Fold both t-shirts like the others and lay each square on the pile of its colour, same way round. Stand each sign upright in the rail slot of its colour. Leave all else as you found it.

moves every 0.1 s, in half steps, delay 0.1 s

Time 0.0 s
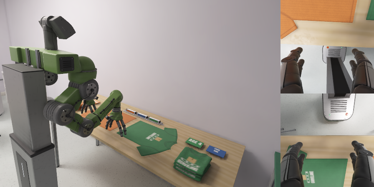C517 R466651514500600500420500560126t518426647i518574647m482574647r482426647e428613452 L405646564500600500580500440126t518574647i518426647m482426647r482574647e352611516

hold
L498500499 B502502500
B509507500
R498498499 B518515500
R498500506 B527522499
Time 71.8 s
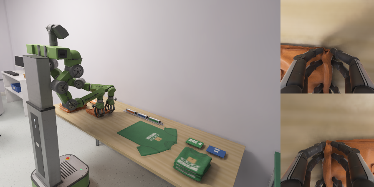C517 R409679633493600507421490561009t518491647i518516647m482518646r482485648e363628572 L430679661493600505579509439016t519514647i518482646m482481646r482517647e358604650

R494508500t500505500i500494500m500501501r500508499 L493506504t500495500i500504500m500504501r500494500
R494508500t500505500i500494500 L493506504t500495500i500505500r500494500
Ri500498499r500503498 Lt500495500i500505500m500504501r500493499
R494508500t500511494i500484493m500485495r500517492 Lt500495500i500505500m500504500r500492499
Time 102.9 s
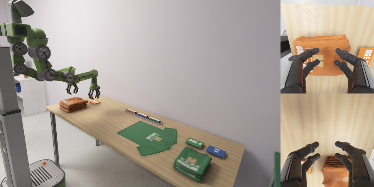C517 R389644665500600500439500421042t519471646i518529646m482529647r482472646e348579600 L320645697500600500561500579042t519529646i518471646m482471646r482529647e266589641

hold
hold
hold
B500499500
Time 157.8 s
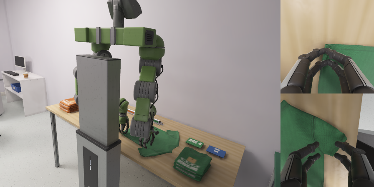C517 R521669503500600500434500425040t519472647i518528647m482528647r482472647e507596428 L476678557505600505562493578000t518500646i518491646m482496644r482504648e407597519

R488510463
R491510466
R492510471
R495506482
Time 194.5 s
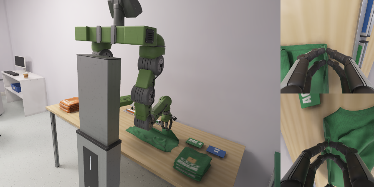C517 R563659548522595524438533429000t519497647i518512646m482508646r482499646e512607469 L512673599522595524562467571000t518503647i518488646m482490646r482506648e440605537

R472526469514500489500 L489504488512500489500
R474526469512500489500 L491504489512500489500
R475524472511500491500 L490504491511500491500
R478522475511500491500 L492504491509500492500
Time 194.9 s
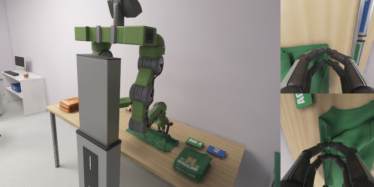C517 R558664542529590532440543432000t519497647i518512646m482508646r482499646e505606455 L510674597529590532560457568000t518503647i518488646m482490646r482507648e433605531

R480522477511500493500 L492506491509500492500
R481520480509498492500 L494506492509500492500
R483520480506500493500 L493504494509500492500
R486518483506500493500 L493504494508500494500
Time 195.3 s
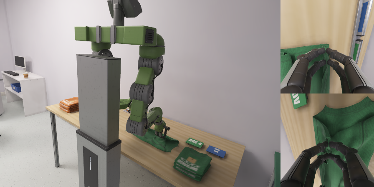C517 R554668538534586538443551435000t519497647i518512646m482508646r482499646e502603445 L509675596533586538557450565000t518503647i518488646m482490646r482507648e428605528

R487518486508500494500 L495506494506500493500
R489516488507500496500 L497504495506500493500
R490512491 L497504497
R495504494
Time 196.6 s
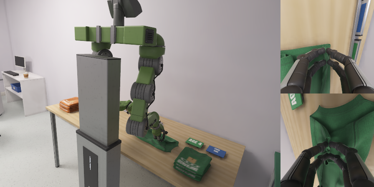C517 R551672535537583542445556438000t519496647i518512646m482508646r482499646e502601439 L508676595537583542555444562000t518503647i518488646m482490646r482507648e424605526

R489504488
R487504486
R487504486 L499500498
R491504489
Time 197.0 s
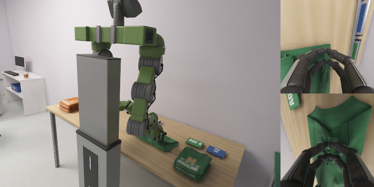C517 R549673532537583542445556438000t519496647i518512646m482508646r482499646e503600436 L508676595537583542555444562000t518503647i518488646m482490646r482507648e424605526

R495502494
R499500498
hold
hold
L500500500
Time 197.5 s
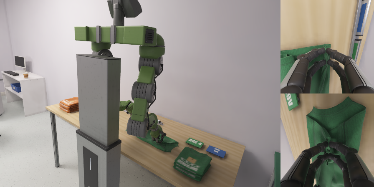C517 R548674531537583542445556438000t519497647i518512646m482508646r482499646e503599434 L508676595537583542555444562000t518503647i518488646m482490646r482507648e424605526

hold
hold
R499500502
hold
R500500500
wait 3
R498500499499500502500t500525484i500466480m500468480r500532477 L498500499t500475484i500534480m500534479r500463475
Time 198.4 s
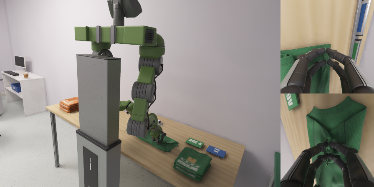C517 R548674531537583542445556438000t519497647i518512646m482508646r482499646e503599435 L508676595537583542555444562000t518503647i518488646m482490646r482507648e424605526

R497500497497500503500t500509492i500481490m500484491r500514489 L497500497498500501500t500490492i500519490m500519490r500480487
R497498497492500506500t500487498i500504498m500507499r500487498 L497500497494500507500t500513499i500496499m500494499r500507497
R497498497489500509500t500480499i500516500m500520501r500474500 L499498498489500509500t500523499i500484500m500482500r500521498
R499498498488500511500t500476500i500521502 L499498498486500513500t500525500i500480501m500479501r500523499
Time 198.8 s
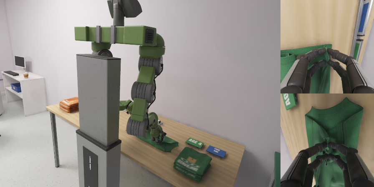C517 R548674530534585539444552436004t519490645i518511644m482509644r482494645e503599435 L508676594535585539556448564005t518510646i518489645m482489645r482509646e424605526

R497498497486500513500t500484501i500516502 L497498497486500513500t500516500i500485502r500518501
R495500496486500513500t500494501i500506501 L497498497486500513500t500505500i500494500m500494500r500507500
R495500494486500513500 L493500494486500513500t500499500i500499500m500499500r500501500
R493498489486500513500t500501500i500499500 L490498491486500513500m500501500
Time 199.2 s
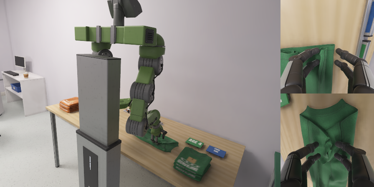C517 R547674529527591530440541431042t519471647i518529646m482527647r482473647e502601440 L507676593527591530560460569042t518530646i518471646m482471646r482529646e429605529

R487498486486500513500 L487498486488500513500
R483498480486500511500 L485498481488500511500
R480500475486500511500 L478498475486500511500
R477500472488500511500 L474498474486500511500
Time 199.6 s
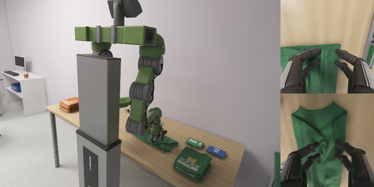C517 R544674526519596521437528428040t519472646i518528646m482528647r482472647e502602443 L504676589519596521563471572041t518528646i518472646m482472646r482529646e431604530

R476500474488500511500 L475498472488500511500
R476500474486500511500 L473500471488500513500
R478500475486500511500 L475498472488500513500
R483500480486500511500 L478498475486500511500
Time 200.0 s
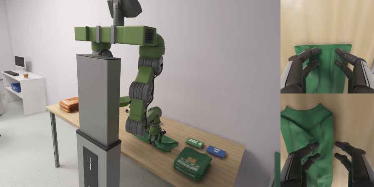C517 R539674520511599512435517426040t519472646i518528646m482528647r482472647e502601442 L498676583511599513565483574041t518528646i518472646m482472646r482529646e430603530

R487500488488500511500 L481498480486500511500
R489498495491498510500 L487496486489498509500
R492494500491494508500 L491492489492494506500
R494486505494492505500 L491484489494492505500
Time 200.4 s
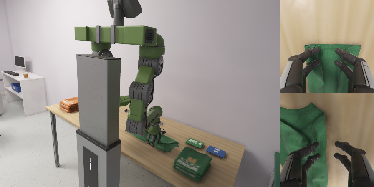C517 R536674517504600505435506424040t519472646i518528646m482528647r482472647e502602444 L494675579504600504565494576041t518528646i518472646m482472646r482529646e431603530

R492476506495490503500 L492474491497490503500
R489468507495490503500 L494464492497490503500
R489460509497490503500 L493458494497490503500
R488456511497490503500 L497452495495490503500
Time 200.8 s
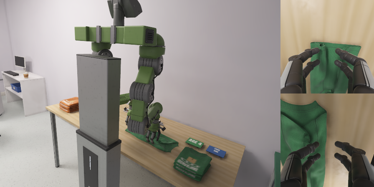C517 R534668519502600502440502420040t519472646i518528646m482528647r482472647e504602446 L493669577502600502560497580041t518528646i518472646m482472646r482529646e430602530

R488458511498490501500 L499452498497490503500
R493474508498494501500 L498470499
R497490503 L498490499498498501500
hold
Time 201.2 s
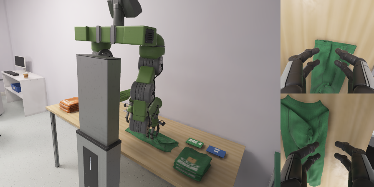C517 R532661521500600500445500416040t519472646i518528646m482528647r482472647e506602448 L492661577500600501555499583041t518528646i518472646m482472646r482529646e431600530

hold
B500499501
B500495508
B500489522
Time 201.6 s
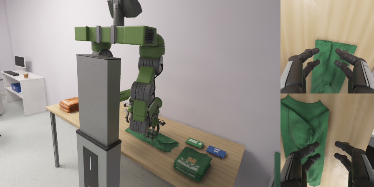C517 R532661521500600500445500416040t519472646i518528646m482528647r482472647e506602448 L492662577500600499555500584041t518528646i518472646m482472646r482529646e431600530

B501481539
L503498497502500501500 B502475553
L506498495 B502469563
B502466569
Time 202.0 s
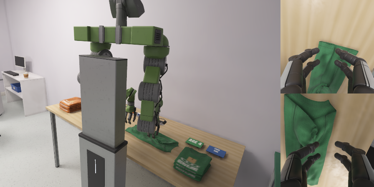C517 R535661524500600500456500410040t519472646i518528646m482528647r482472647e516602449 L488661575500600500544500590041t518528646i518472646m482472646r482529646e433600522

L502500499 B502465571
B503466570
B502469564
B502474555
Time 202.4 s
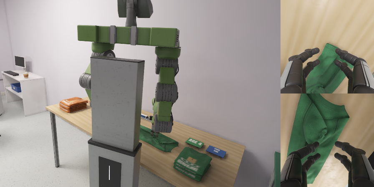C517 R539661530500600500475500403040t519472646i518528646m482528647r482472647e536602453 L483661570500600500525500597041t518528646i518472646m482472646r482529646e439600508

R498500501 B501480542
B501487527
hold
hold
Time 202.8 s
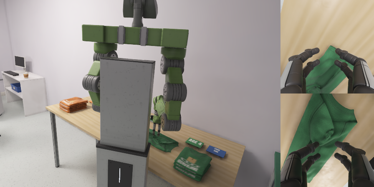C517 R541661534500600500486500401040t519472646i518528646m482528647r482472647e547602457 L481661567500600500514500599041t518528646i518472646m482472646r482529646e444600499

R495498503 B500500500
R497496516500496500500 L496500499500496500500
R504496530500490500500 L501500498500492500500
R505496541500486500500 L502500499500488500500
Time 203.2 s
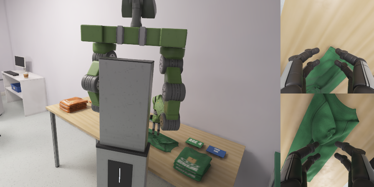C517 R540661536500600500488500401040t519472646i518528646m482528647r482472647e547602459 L479662567500600500512500599041t518528646i518472646m482472646r482529646e445600499

R504494549500484500500 L502498499500486500500
R501494554500484500500 L500498500500484500500
R498494558500482500500 L498500499500484500500
R496494557500482500500 L498502499500484500500
